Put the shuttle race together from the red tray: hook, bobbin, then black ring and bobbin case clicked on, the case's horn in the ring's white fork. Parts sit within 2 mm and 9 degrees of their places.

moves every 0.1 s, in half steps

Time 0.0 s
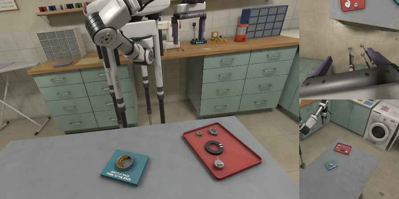C529 R536533417501600500409501458110e456512405

hold
R499502498500502500500
R501504497500508500460
R502510492500522500460
R505518484500538500460
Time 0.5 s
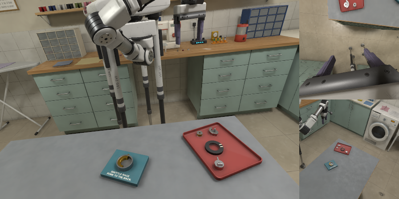C529 R536534417501600500407501464082e455511406

R507526476500556500460
R509532470500570500460e491492509
R509536467498576501462e495498503
R509538467498578501500e499510494
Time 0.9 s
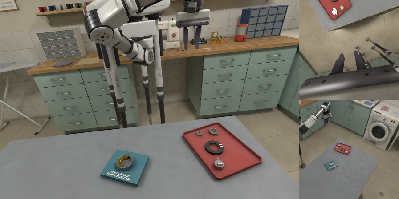C529 R538540411500600500400500509024e453510408

R509538467497578499500e501510493
R509536467499578498500e501516490
R509536467500580500500e501514490
R509538467500580500500e507518487
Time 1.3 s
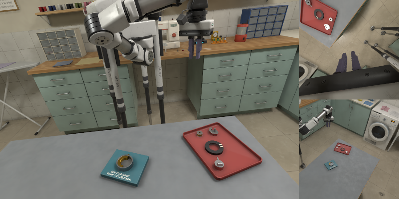C529 R540547404500600500421500561015e454512406

R510538469498578501500e505516488
R509536467497578499500e506522485
R509536467497580499500e506520485
R509536467499580498500
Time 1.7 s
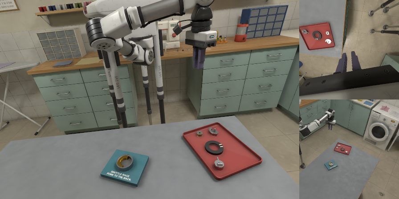C529 R542555398500600499466500594015e455516403

R509538467500578500500e509512491
R509536467500578500500e508516489
R509538467498578501500e507510492
R509536467497580499500e508518489
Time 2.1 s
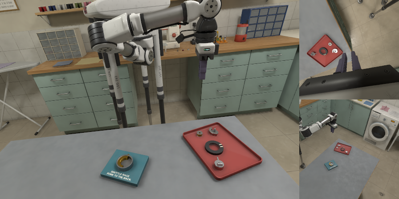C529 R544563391499600500521500598015e457518401

R510536469497580499500e509520488
R509538467499580498500e508510493
R509536467499578498500e509518488
R509536467497578499500e510526485
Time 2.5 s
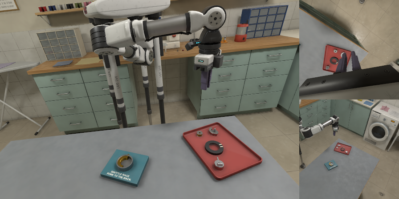C529 R546570384500600500570500571015e459522399

R509538467498578501500
R509538467498580501500
R509536467499580498500e510506494
R509536467499578498500e510530485
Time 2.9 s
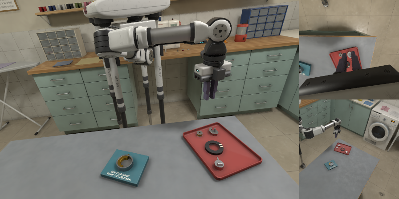C529 R548578378499600500597500522015e461524397

R509538467499578498500e513528486
R510538469498578501500e514512492
R508536468498580501500e516500496
R509534467497580499500e516500496
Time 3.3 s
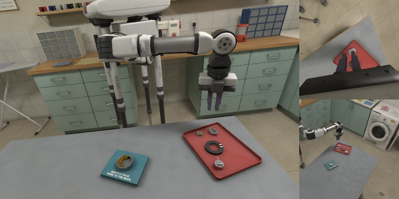C529 R550586371500600500594501467015e464528395

R508534468497574499500e515506494
R510532472497568499500e515506494
R508528477500558500500e511506496
R505522481499544498500e510502497
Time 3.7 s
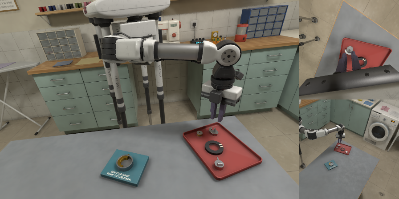C529 R552592365500600500568500427015e468529394

R502516487500528500500
R502508495500514500500
R502504499500506500500
hold
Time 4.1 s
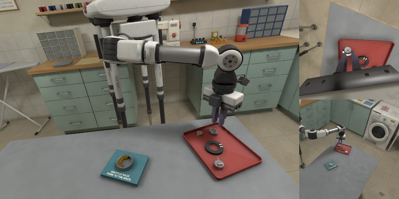C529 R552595364500600500557500418015e468529394

hold
hold
R498506501
R496512505
R494524506
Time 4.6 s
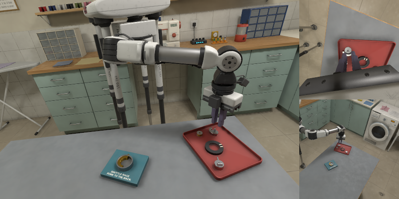C529 R552596364500600500557500418015e468530394

R496532505
R497534502
R498526501500500500485
R500514500
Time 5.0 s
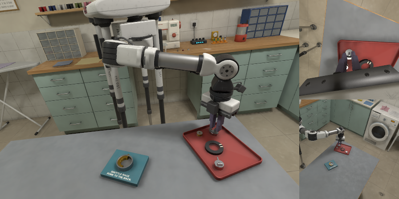C529 R551602365500600500557500418015e467532393

R500508500
hold
hold
hold
R500494500
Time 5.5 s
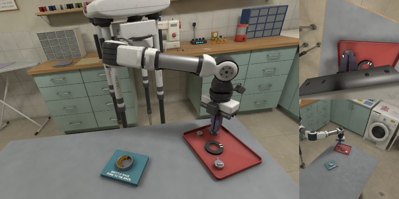C529 R551603365500600500557500418004e467532393

R499482498500498500500
R494466497500494500500
R482458492500484500500
R460456486500466500500
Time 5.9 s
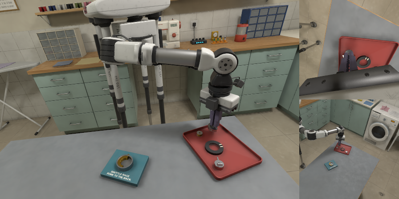C529 R549596364500600500563500423004e466530394

R440462478500450500500
R425476473501436502500
R416490469503428501500
R411498467503424501500
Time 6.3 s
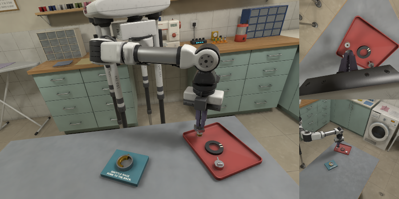C529 R533592358500600500591500459004e455530397

R410500465500424500500
R411500467501422502500
R411502467501422502500
R413500466503422501500e450526521
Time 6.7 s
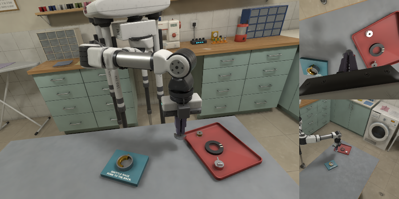C529 R515592351500600500599500513004e443534401

R411500467502422499500
R411500467500422500500
R411500467500424500500
R413500466501424502500
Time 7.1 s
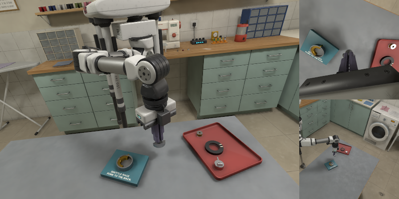C529 R496591344500600500578500562004e434539406

R413500466501422502500
R414500468502422499500
R414500468502424499500
R419500469500428500500
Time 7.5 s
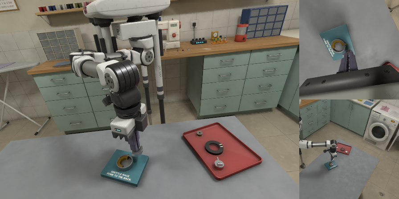C529 R479591337501600500535500594004e428542410

R427500472501434502500
R443500479501448502500
R457500485500462500500
R475500491500478500500
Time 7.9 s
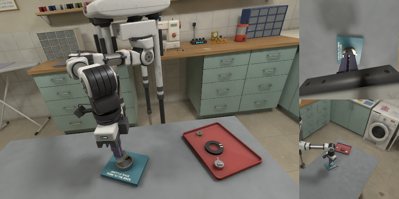C529 R467592333500600500502500600004e426543411

R488498495500490500500
hold
hold
R500500500
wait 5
R503500501500498500500
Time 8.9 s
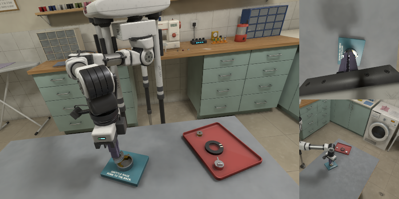C529 R467592333500600500499500600004e426543411

R507500501
R511500499
R511502499
R510502501
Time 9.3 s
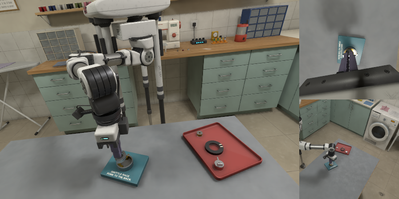C529 R468592333500600500499500600004e426543411

R510504501
R510504501
R509506500
R509506500500498500500
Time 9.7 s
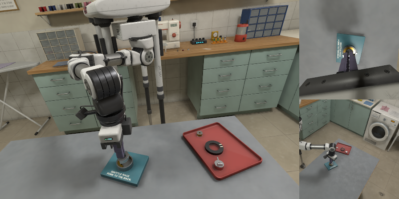C529 R470593333500600500499500600004e427543410

R509508500
R506510499
R503510501
R500510500
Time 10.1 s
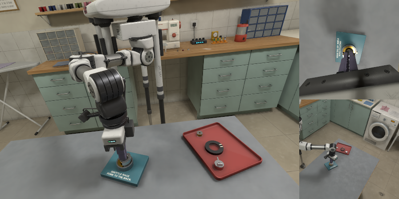C529 R472594333500600500498500600004e427544410

R500510500
R500510500
R500510500
R500510500
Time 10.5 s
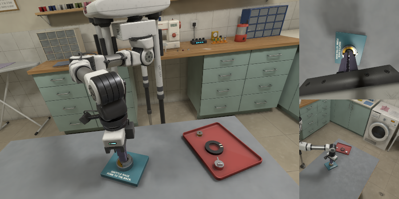C529 R472596333500600500498500600004e427545410

R500512500
R500510500
R500510500
R500508500
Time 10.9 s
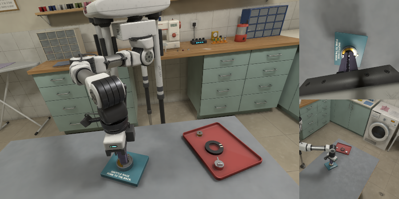C529 R471598333500600500498500600004e427546410

hold
hold
R500502500500500500510
R500500500500500500509
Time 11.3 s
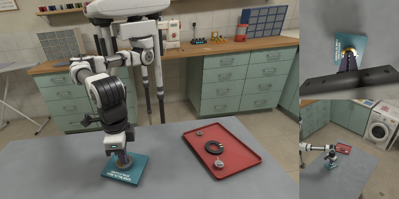C529 R471598333500600500498500600004e427546410

hold
hold
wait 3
R500490500
R501482502
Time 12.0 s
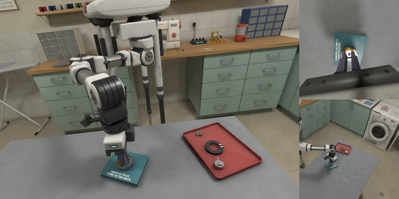C529 R471598333500600500498500600013e427546410

R509474504500504500500
R521474509500508500514
R546482520500518500500
R570490532500530500500
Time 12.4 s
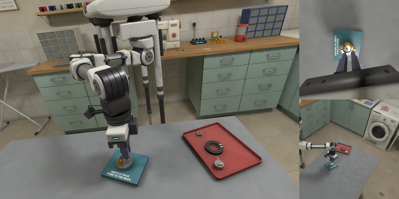C529 R476593335500600500504500600020e428543410

R591496541500538500500
R603500546498544501500e524496482
R608502550498546501500
R610500549499546498500
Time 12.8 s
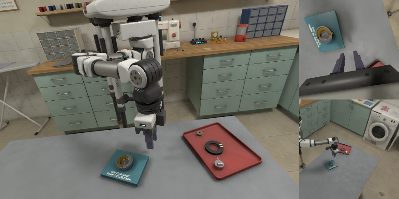C529 R496593344499600499533501594027e433542406

R610500549499546498500
R608500550500546500500
R607500548500546500500
R603500546499544498500
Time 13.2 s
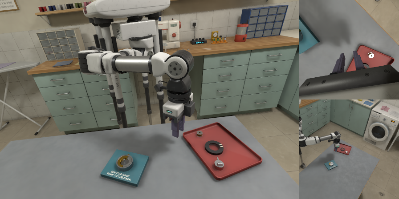C529 R518593354499600500562501579027e442539401

R592506543499538498500
R577510535500532500500
R555516525500524500500
R536520515499516498500
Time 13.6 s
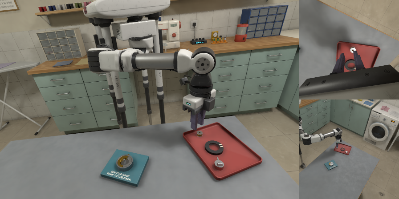C529 R534595362499600500578501562027e452537396

R517518509499508498500
R506512503
hold
hold
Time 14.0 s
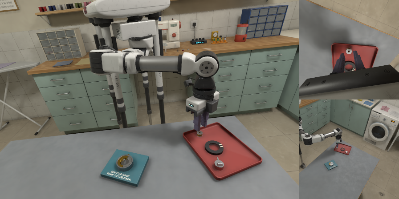C529 R537597363500600499580500559027e454539395

hold
R498504501
R497510499
R497520499
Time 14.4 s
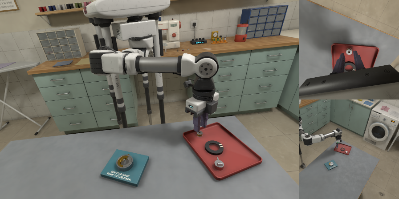C529 R537599363500600499580500560027e453539395

R498528501
R500528500
R500522500500500500473
R500512500
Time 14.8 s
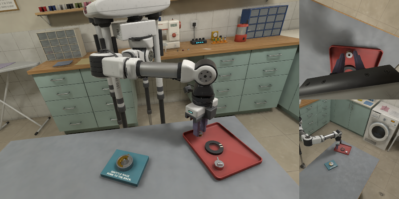C529 R537604363500600500580500560025e453541395

R500506500
hold
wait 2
R500492500
R497482499
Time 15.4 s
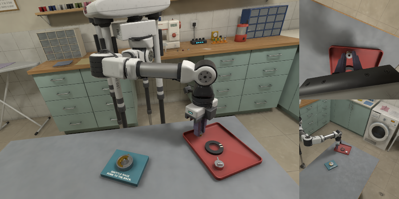C529 R536604363500600500580500560019e453542395

R491466496
R477458492
R453456481501498502500
R430462473503496501500
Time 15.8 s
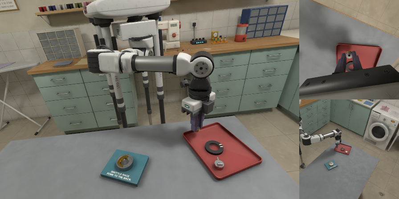C529 R532596361500600499580500560019e450538397

R409474464502494499500
R400488460500494500500
R395496460500494500500e445514528
R395500460501494502500e449516528
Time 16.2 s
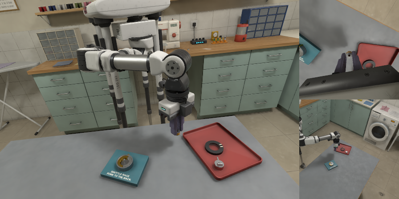C529 R512592353500600500577500563019e438538403

R394500458501494502500e453508531
R394500458500494500500e457502530
R395500460500494500500e463504528
R397500459500492500500e469512522
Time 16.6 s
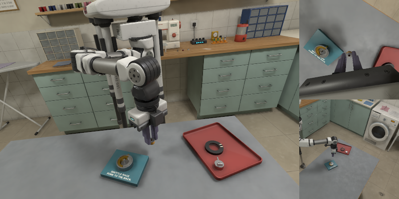C529 R490592345500600500575500567019e429540409

R403500462501494502500e477508517
R414500465501494502500
R431500474
R451500482
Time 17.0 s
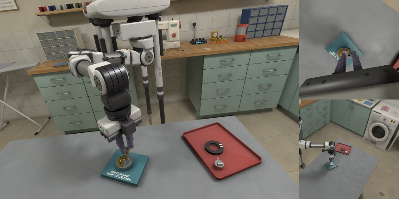C529 R473592338500600501572500570019e425541412

R471500489498498501500
R485500494
hold
R499500498
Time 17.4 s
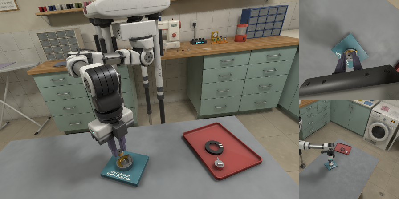C529 R468592336499600500571500571019e424541413

hold
hold
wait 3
R502500499
R504500495
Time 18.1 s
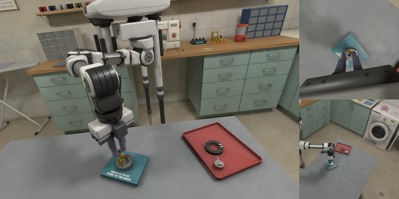C529 R469592336499600500571500571019e425541413

R508500493
R510502492
R510502492
R508504493
